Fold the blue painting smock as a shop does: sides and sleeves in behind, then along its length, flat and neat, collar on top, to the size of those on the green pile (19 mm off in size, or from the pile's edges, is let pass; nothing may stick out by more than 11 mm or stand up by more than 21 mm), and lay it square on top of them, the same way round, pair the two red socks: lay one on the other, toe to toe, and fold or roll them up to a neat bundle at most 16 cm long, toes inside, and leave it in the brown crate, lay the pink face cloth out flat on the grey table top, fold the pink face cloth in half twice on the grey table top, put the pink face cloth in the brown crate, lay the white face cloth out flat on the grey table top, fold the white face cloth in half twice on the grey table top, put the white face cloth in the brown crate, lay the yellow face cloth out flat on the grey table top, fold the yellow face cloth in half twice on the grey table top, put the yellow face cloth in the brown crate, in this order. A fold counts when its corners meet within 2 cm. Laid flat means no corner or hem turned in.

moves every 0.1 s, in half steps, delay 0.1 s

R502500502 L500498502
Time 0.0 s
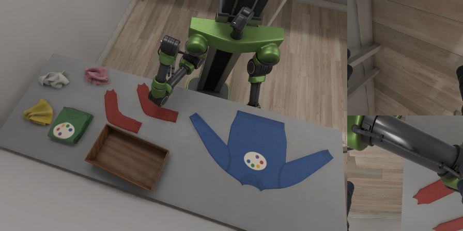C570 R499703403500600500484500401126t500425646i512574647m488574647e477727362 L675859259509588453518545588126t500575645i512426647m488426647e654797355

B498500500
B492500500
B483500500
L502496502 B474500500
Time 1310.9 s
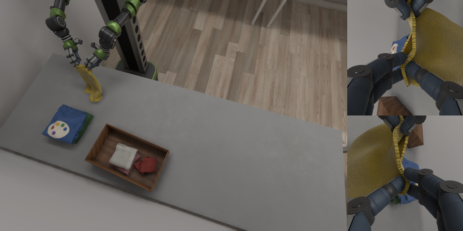C570 R348712410529534411488409461000t500493647i512506647m488507648e325666538 L369711404427534441511591539000t500507647i512494648m488494648e447666506

R502510513 L504508513
R506520523 L506518523
R509526532 L511526532
R510528534 L510528534
R510528536 L510530534
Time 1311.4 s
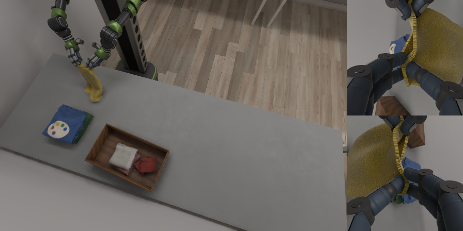C570 R349714413529534411488409461000t500493647i512506647m488507648e324665541 L370714407427534441511591539000t500507647i512494648m488494648e449665508

R510530534 L509528532
R511528532 L511530532
R509528532 L511528532
R509530532 L511528532
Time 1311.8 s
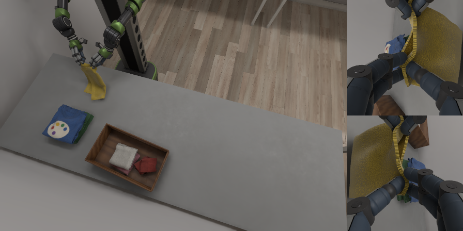C570 R351720419529534411488409461000t500493647i512506647m488507648e322664545 L372719412427534440511591539000t500507647i512494648m488494648e452663511

R509530532 L511530532
R511530530 L509530532
R509530532 L509530530
R509532532 L509530530
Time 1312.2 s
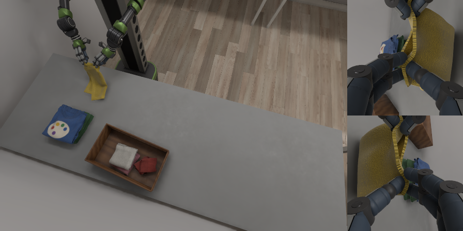C570 R353726425529534411488409461000t500493647i512506647m488507648e319662548 L374725419427534440511591539000t500507647i512494648m488494648e456661514

R509530530 L509530530
R509530530 L509530530
R509530530 L511530532
R509530532 L511530532
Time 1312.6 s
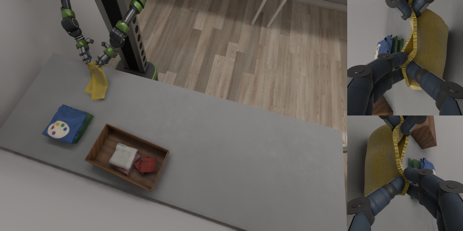C570 R354731430529534411488409461000t500493647i512506647m488507648e316661550 L375731424427534440511591539000t500507647i512494648m488494648e459659515

R509530530 L511530530
R509530530 L509530528
R510530526 L507530528
R510530526 L507530528
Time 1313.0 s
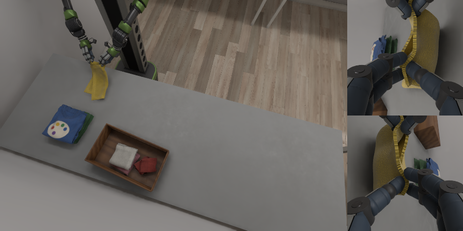C570 R356737436529534411488409461000t500493647i512506647m488507648e311660550 L377736430427534440511591539000t500507647i512494648m488494648e462658514

R510528526 L509530528
R507528528 L510530526
R507528528 L507530528
R507530528 L508528526
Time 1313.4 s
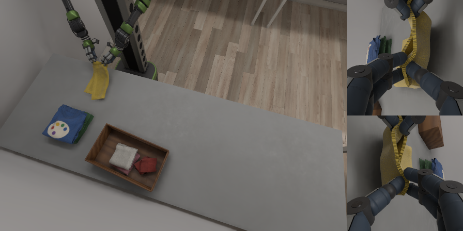C570 R357741440529534411488409461000t500493647i512506647m488507648e308660549 L378741434427534440511591539000t500507647i512494648m488495648e465658513

R510530526 L507528528
R510530526 L508528526
R510528526 L508528526
R506524523 L506524521
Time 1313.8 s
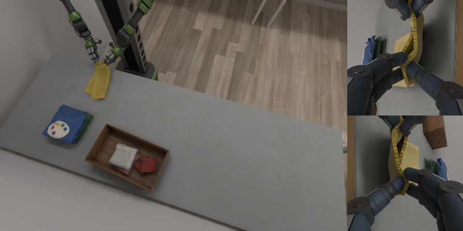C570 R359747445529534411488409461000t500493647i512506647m488507648e303660546 L379746439427534440511591539000t500507647i512494648m488495648e469658509

R505520519 L505520519502500498500
R506518515502500500500 L505518517
R506516515 L506516515
R506516515502500498500 L506516515502500500500
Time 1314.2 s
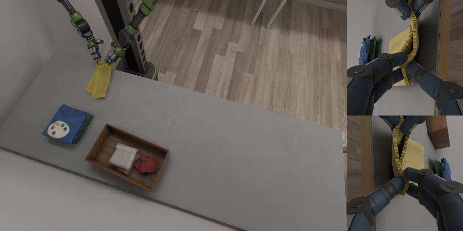C570 R360751449529534411488409461000t500493647i512506647m488507648e298660542 L381750442428535441512591540000t500507647i512494648m488495648e473658504

R506516515502500498500 L504516515
R506516515 L504516515502500500500
R506516515502500500500 L505516517502502498500
R505516517502500500500 L505516517
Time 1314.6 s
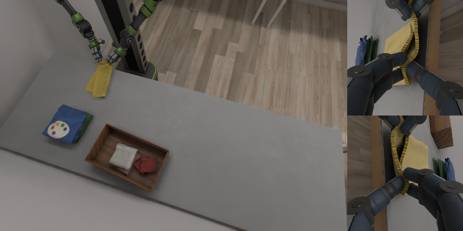C570 R360754451529535411487409460000t500493647i512506647m488507648e296661539 L381753445428536441511591541000t500507647i512494648m488495648e475658500

R504516515502500498500 L504514515502500498500
R502510511502500498500 L502510511
L501504504502500500500
hold
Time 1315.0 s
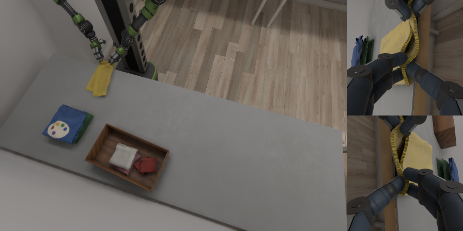C570 R361756454529536412487410459000t500493647i512506647m488507648e294661535 L382756448428537442512590542000t500507647i512494648m488495648e477658494

hold
hold
hold
hold
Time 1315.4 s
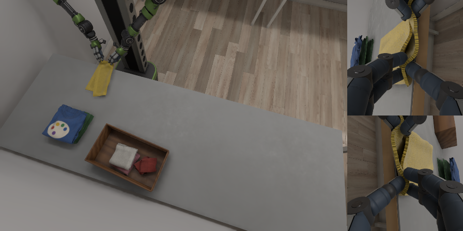C570 R361756454529537412487410458000t500493647i512506647m488507648e294661535 L382756448427537442512590542000t500507647i512494648m488495648e477658495

hold
L500502500
hold
L500502498
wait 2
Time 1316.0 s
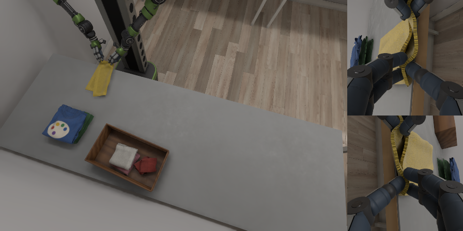C570 R361756454529537412487410458000t500493647i512506647m488507648e294661535 L382757448427537442512590542000t500507647i512494648m488495648e476658495

hold
hold
R500502500504500501500 L502502502502500498500
R502506502508500499500 L502504502507500497500
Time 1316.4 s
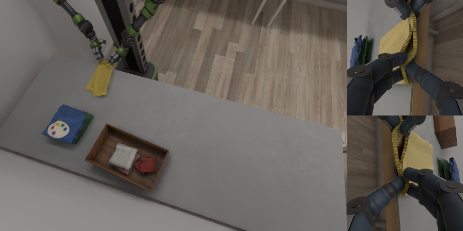C570 R361757454529537412487410458000t500493647i512506647m488507648e294661535 L382757448427537442512590542000t500507647i512494648m488495648e476659496

R502506502511500498500 L502506502511500496500
R501506504511500496500 L500506502511500496500
R500506502511500496500 L499506504511500496500
R500506502511500496500 L499506504511500498500
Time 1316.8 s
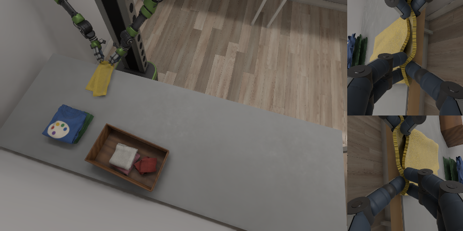C570 R361758454530542414486413453000t500493647i512506647m488507648e296661537 L382758448428542444514587547000t500507647i512494648m488494648e474659499

hold
hold
R502500500
hold
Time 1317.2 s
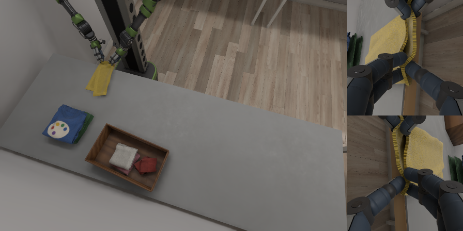C570 R361759455530545416484415449000t500493647i512506647m488507648e298661539 L382758448429545446515585551000t500507647i512494648m488494648e472659502

hold
hold
R500498500t500508495i500495497m500494496 L500498500502500498500t500492495i500505496m500505496
R500498500502500500500t500492498i500510499m500509498 Lt500508498i500490499m500490499
R500496500t500479499i500519499m500521498 Lt500521499i500478499m500481499
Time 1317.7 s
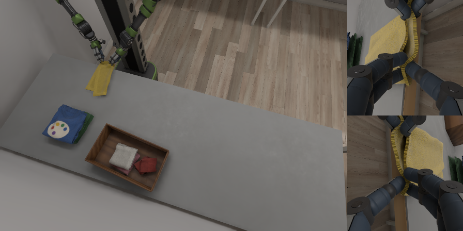C570 R362758455531545416484415449000t500493647i512506647m488507648e298661539 L382758448429545446515585551000t500507647i512494648m488494648e472659502

Rt500476499i500521499m500523499 L500498500502500500500t500524500i500476500m500479500
R500498502502500498500t500481500i500519500 Lt500519500m500480500
R501500506504500499500t500491500i500510500 L501498506504500499500t500509500i500491500m500489500
R502502513506500499500 L504500513504500499500
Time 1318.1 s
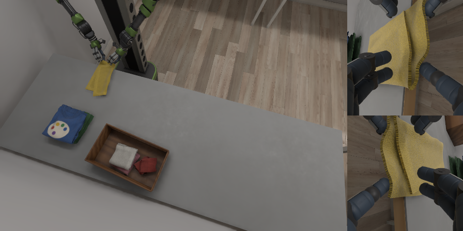C570 R362758455531546417484416448041t500470645i512528646m488529646e298661540 L382758448429546447515584552041t500530645i512471647m488473647e472659503

R506502515507500497500 L506500515507500497500
R505502517507500497500 L506502515507500497500
R506502515507500497500 L505502517507500497500
R505502517506500499500 L505504517506500499500
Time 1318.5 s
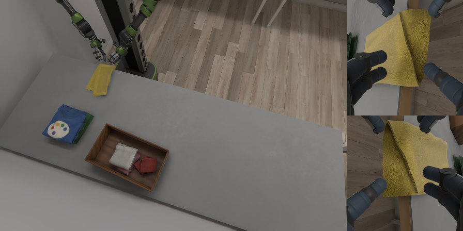C570 R362758457531548418483418445045t500468646i512530646m488531646e296661540 L383758451430549448516582555045t500532646i512469647m488470647e474658502

R505502517506500499500 L505502517506500499500
R505502517506500499500 L506502515506500499500
L502500513
L501500506
